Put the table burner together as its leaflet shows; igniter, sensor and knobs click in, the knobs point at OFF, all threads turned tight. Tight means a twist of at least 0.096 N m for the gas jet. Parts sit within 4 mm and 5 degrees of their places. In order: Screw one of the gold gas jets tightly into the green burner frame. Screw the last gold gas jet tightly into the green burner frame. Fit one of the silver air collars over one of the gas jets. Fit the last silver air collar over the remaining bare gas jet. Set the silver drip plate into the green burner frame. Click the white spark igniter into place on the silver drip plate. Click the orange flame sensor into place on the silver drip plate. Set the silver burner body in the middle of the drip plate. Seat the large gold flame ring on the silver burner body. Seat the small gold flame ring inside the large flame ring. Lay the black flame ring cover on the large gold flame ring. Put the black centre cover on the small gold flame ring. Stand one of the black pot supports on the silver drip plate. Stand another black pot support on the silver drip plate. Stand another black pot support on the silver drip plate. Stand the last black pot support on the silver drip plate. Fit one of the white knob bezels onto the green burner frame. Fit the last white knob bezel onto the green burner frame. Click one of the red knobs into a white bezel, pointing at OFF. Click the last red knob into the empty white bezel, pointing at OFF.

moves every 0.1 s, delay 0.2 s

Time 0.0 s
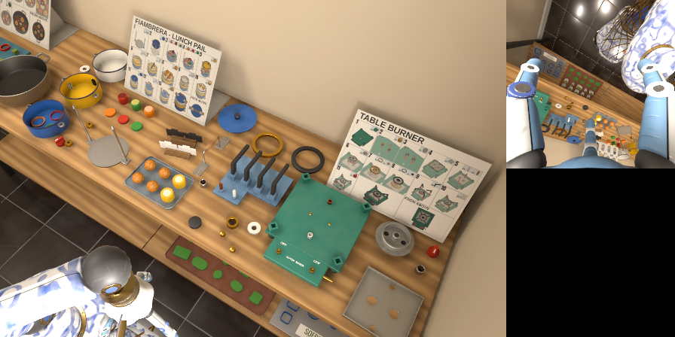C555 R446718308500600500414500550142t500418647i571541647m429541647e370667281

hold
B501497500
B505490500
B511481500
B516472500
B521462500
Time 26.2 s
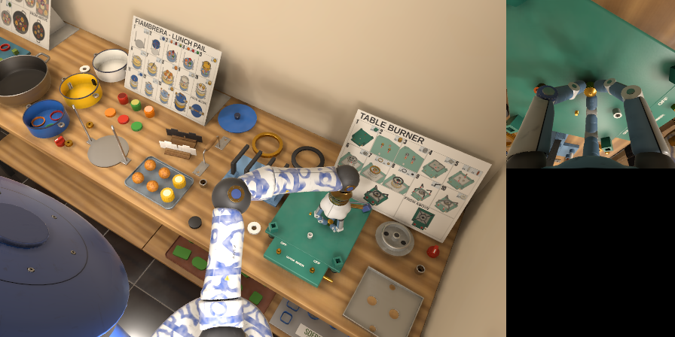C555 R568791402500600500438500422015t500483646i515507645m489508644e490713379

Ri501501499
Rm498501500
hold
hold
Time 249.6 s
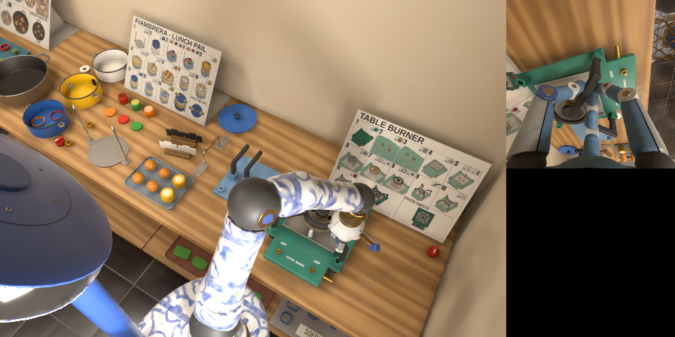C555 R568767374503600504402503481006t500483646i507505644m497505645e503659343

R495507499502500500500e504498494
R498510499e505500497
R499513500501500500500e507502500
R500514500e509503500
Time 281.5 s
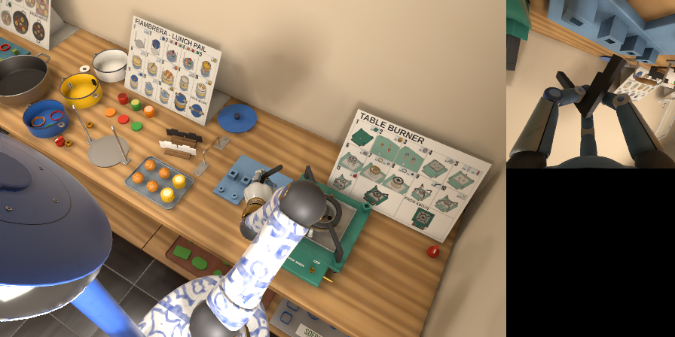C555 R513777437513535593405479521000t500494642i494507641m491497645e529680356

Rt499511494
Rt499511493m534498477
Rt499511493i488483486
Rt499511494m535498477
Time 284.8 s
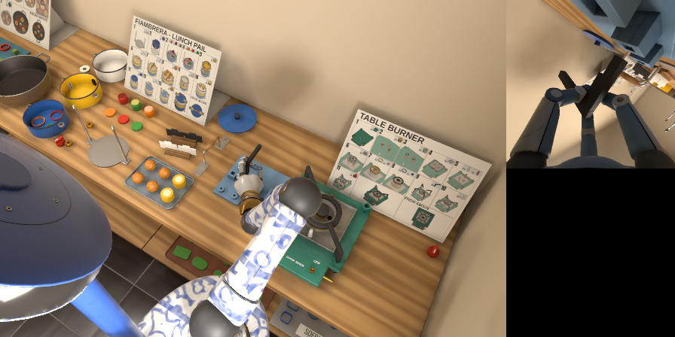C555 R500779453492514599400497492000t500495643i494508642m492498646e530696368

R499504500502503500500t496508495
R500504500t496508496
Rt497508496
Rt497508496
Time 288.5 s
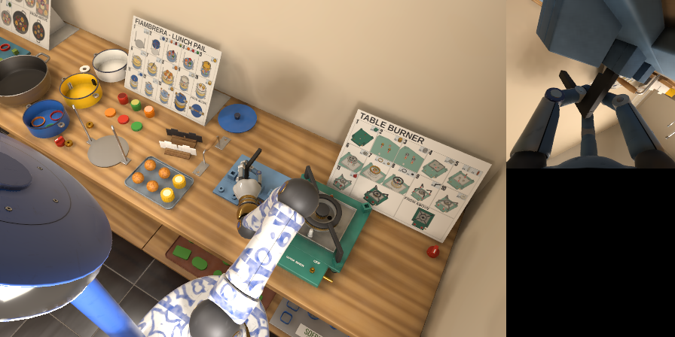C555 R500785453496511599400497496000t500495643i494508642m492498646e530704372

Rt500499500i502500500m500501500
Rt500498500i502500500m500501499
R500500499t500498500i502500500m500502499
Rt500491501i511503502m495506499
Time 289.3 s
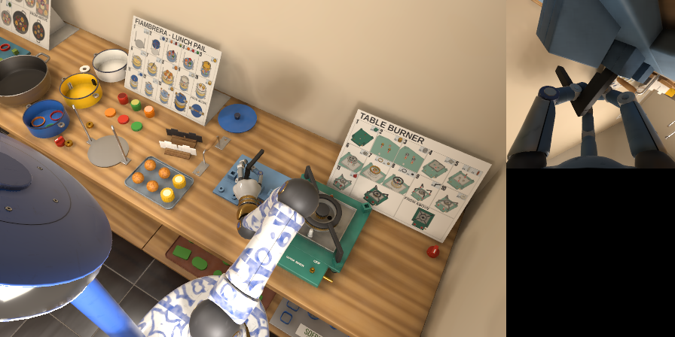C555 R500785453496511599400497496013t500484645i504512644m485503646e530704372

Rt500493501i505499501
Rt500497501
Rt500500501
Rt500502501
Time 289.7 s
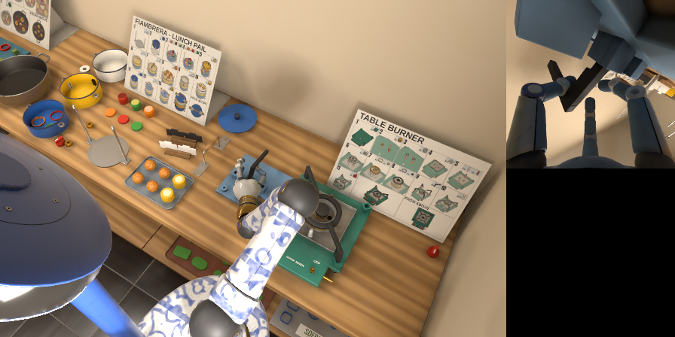C555 R499785453496511599400497496036t500467646i518512646m480511646e530704372

Rt500503500
Rt500504500
Rt500504500
Rt500504500
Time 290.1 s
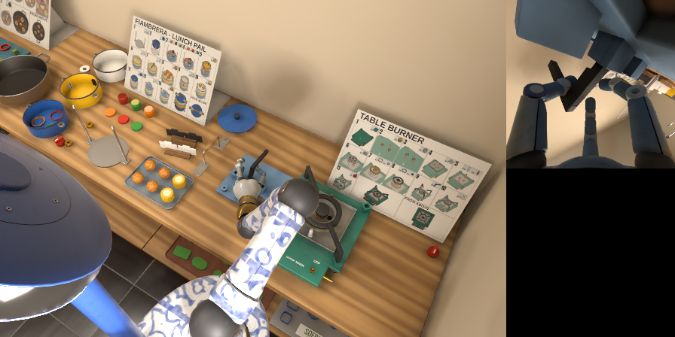C555 R500785453496511599400497496035t500469647i519512646m480511646e530704372

Rt500504500
hold
hold
Rt500499499i503501500m498502500
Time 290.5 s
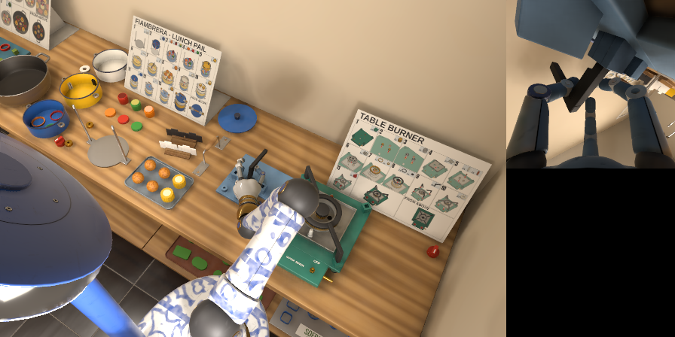C555 R500785453496511599400497496032t500473647i519512646m480511646e530704372

R500500499t500498499
R500500498t500495499i504502500m496503500
R500499497t500495500i503502500m496502500
Rt500493500i504503500m495502500
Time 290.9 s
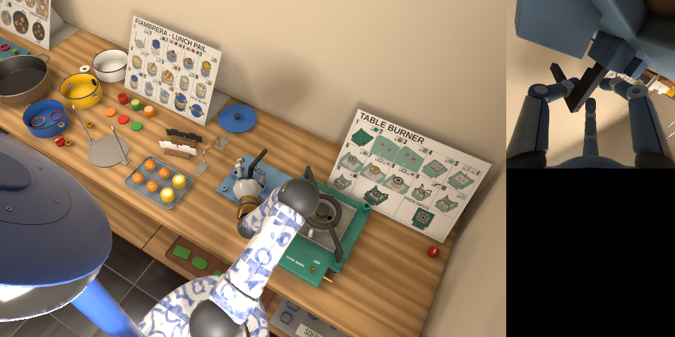C555 R500785453496511599400497496034t500473646i521512646m479512646e530704372

R500499498t500493500i504502500m496502500
R500499498t500492500i505503500m496503500
R500499497t500493500m497502500
Rt500492500i505503500m495503500
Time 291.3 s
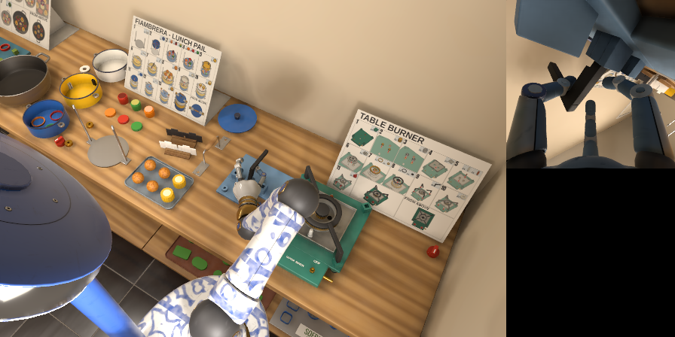C555 R499785452496511599400497496046t500467646i525515646m474515646e530704372

R500499498t500493500
R500499498t500492500i505503500m495503500
R500499497501500500500
R499498496
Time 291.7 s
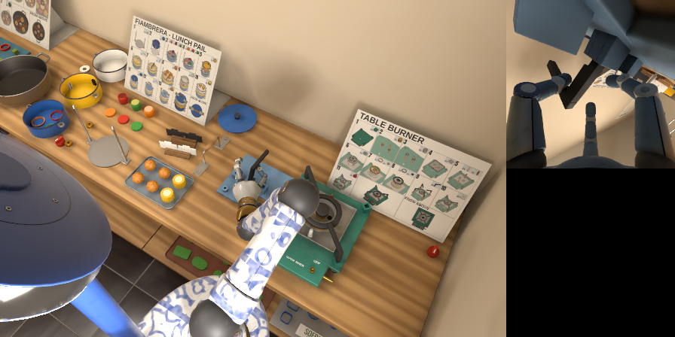C555 R499785451496511599400497496059t500459646i531518647m470518647e530704372

R497495492500500500500t500498501e503496496
R494491488t500500501
R493489486t500502500
R492486487
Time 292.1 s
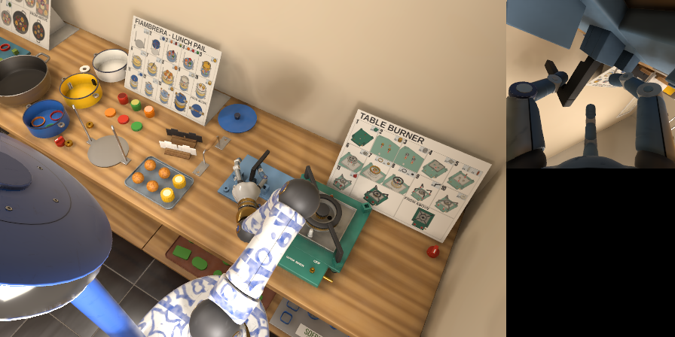C555 R499784450496510599400496496067t500454646i534520647m467520647e531703372

R493480489t500503500
R495471491t500503500
R497463494t500503500
R497460497t500503500e491462477
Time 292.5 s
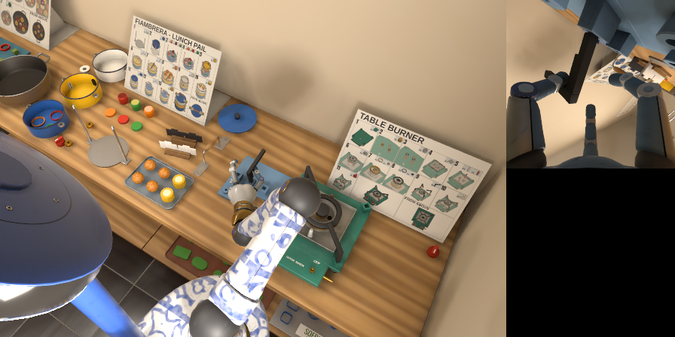C555 R496778444496511599400496496066t500456647i534520647m466520647e530697369

R499463498
R500470499
R500483500
hold
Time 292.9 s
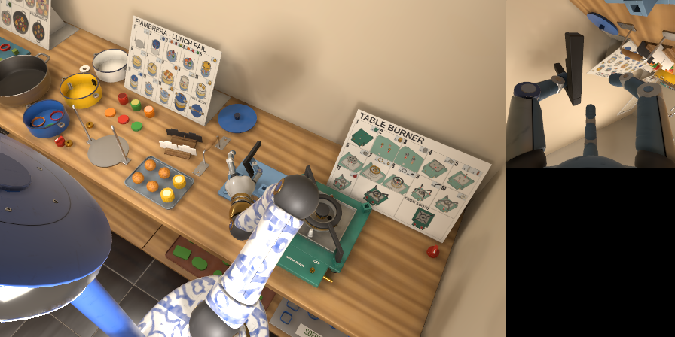C555 R495763443496511599400496496064t500459647i534520647m466520647e526683361

R500500500t500501500
Rt500502500
hold
R500501502
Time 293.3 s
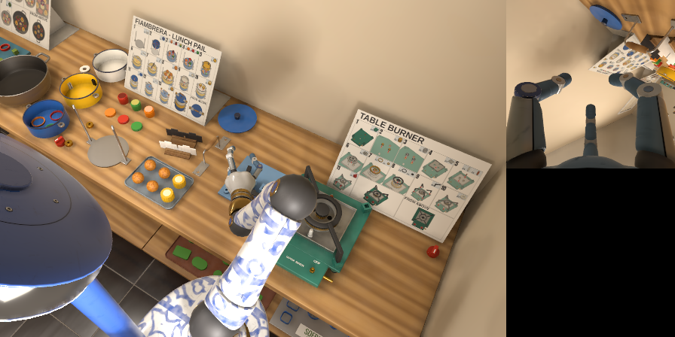C555 R495759443496510599400497496064t500459647i534520647m466520647e524679358

R500503505498499499500
R500506509495497497500
R500509514492496496500
R501511518490496495500e489493501
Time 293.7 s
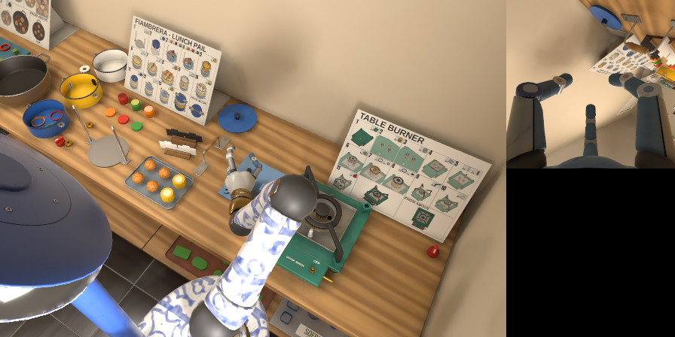C555 R495760443496511599400497496062t500461647i534520647m466520647e524679358

R503512521488496494500e485491501
R505512522486496493500e483489501
R508511523483497493500e483489500
R511509523481498494500e481488499
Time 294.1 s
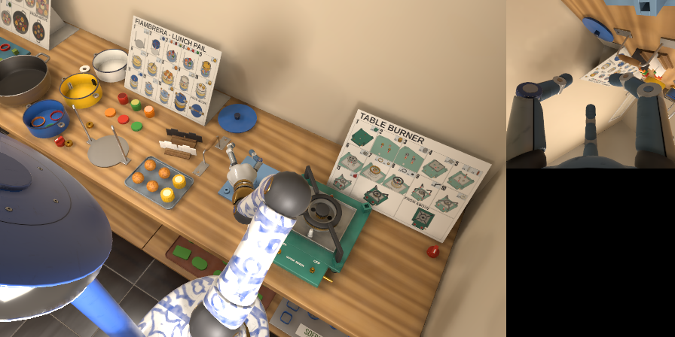C555 R495764451491524597401503490063t500461647i534520647m466520647e520677359

R514506521479500494500e480489499
R518503519478502495500e480490500
R520501515477505497500
R520499511476509500500
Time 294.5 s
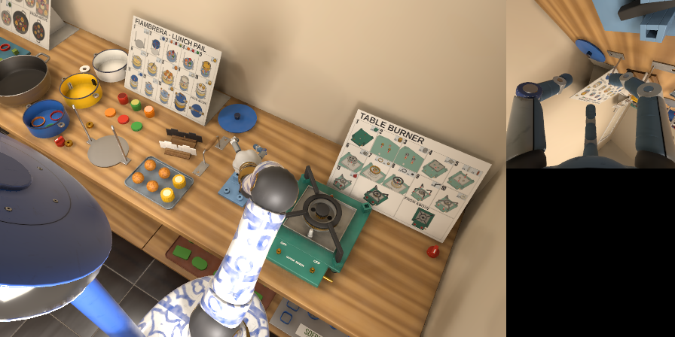C555 R499770460491549587401508485063t500461647i534520647m466520647e513673359

R518497506475512502500
R515495501475515505500e481501509
R511493497475517506500
R506493493475519507500
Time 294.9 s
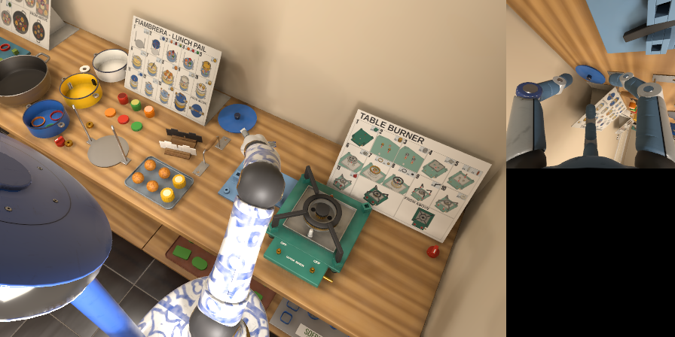C555 R508771465499575566400504493063t500461647i534520647m466520647e506671361

R499492491477520508500
R494490489479520507500
R490488487480519506500e484510515
R487488487482517505500e484510515
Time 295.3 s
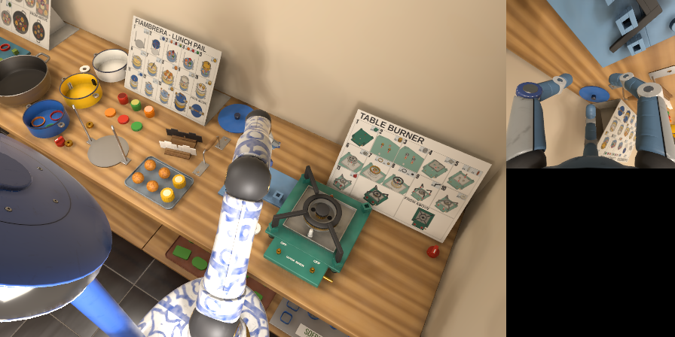C555 R511768462503593537402495519063t500461647i534520647m466520647e500673365

R486487488484514504500e486510513
R488488489486512503500e489510510
R489489490489510502500e491508508
R491492492492507501500e494506506
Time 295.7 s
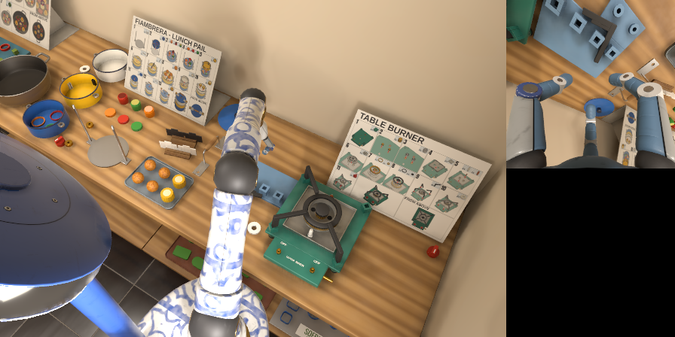C555 R506763456502599513410496544063t500461647i534520647m466520647e494677371

R494495495495504501500e496504504
hold
R500500499499500500500
hold
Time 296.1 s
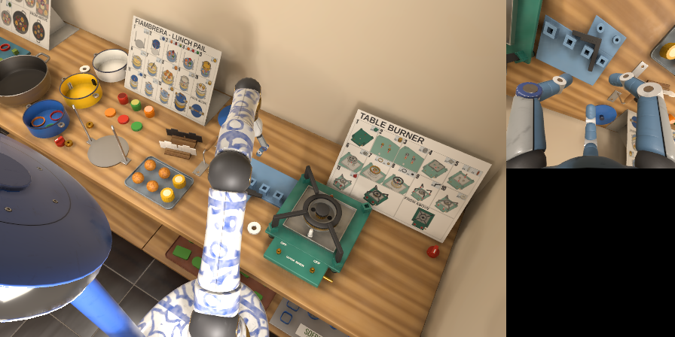C555 R502759453500600501416500554063t500461647i534520647m466520647e491679373

R500500500
Rt500501500i499499500m501499500
R501501498501494501500
R502502494501485502500
R504506491502476503500t500503499i497498499m503498499
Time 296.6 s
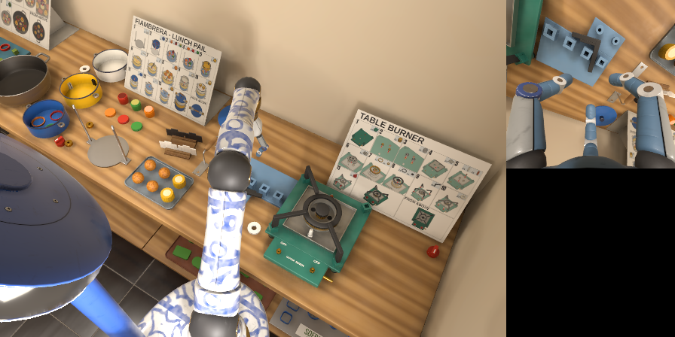C555 R502759452500600500416500554062t500461647i534520647m466520647e491679373

R504511489504470504500t500501500i499500500m501500500
R505515487505466504500t500502500i498499500m502499500
R505516487505465504500t500506499i493496499m507496499
R505517487506465504500t500502500i498499500m501499500
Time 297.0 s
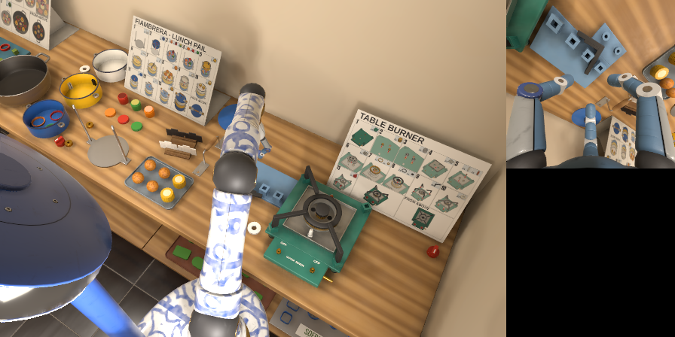C555 R503762449496600503403495525058t500463646i532518646m468518646e495676370

R504518487506465503500t500505499i494497499m506497499
R505518487507466503500t500499501i501501501m499501501
R505519488508466503500t500500501i500500501m500500501
R505520488509466502500
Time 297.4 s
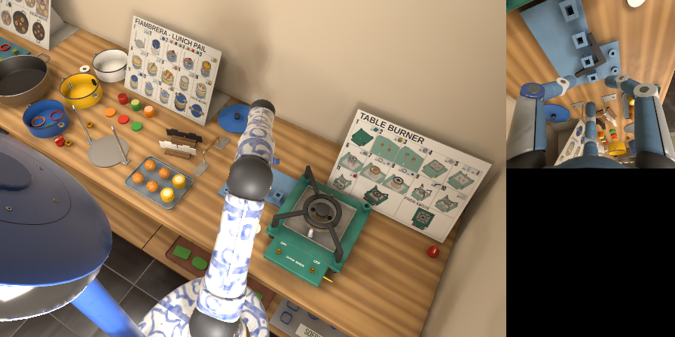C555 R505769444488599507404490475050t500467646i528516646m472516646e502674365

R505520487509466501500t500501500i499499500m501499500
R505521487510466501500i499499500m501499500
R506522487510467501500t500502500i499499500e531509491
R505523487510468501500t500504499i496498499m504498499e539515489
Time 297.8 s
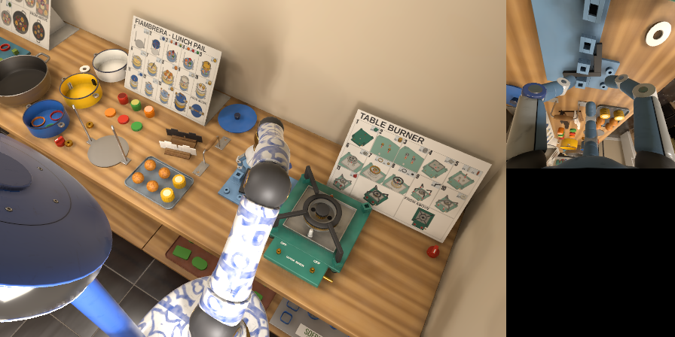C555 R506777439481598511428493431050t500467647i528516647m472516647e512675362

R505523488510470501500t500501500i499500500m501500500e543521488
R504522492508479500500t500501500e537522491
R502520496504490500500m499500500e525519496
R500515499e514514500
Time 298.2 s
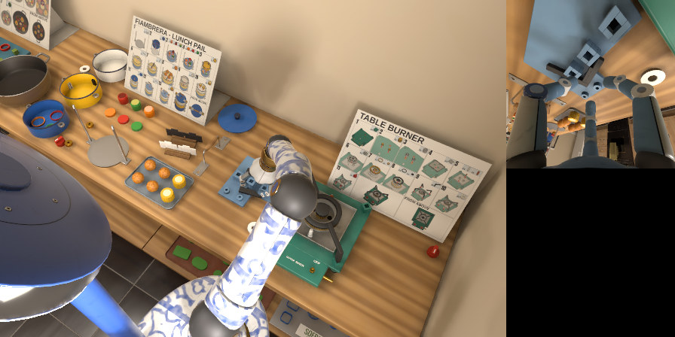C555 R508787434474595514467505406044t500470646i526515646m474515646e526680358

R501509500e508509500
R501503500500500500500e505505499
Re505504498
hold
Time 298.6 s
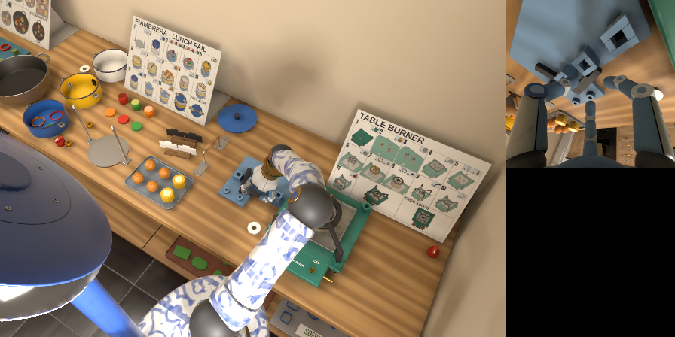C555 R508793433472595515476508403045t500470647i526515647m474515646e534687357

R500501500e505503498
Re504503498
hold
R500499500
